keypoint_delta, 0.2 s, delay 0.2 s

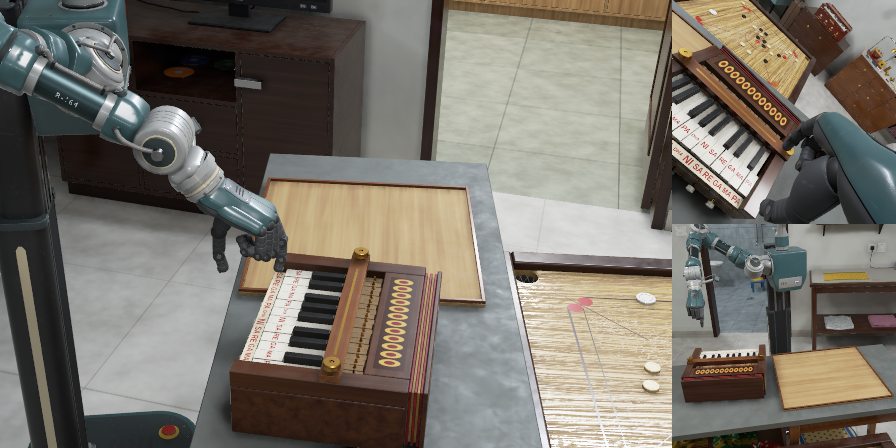R -102 696 1126, 1 100 -1, 100 -1 1, 42, tips 15 8 125, 15 85 126, 6 44 74, -10 40 66, -22 39 60. Base. Camera 960, 1 49 87, 100 -2 0

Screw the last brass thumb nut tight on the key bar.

R502501499495499501504499501t499500500i500500500m500500500r500500500l500500500 B500500500
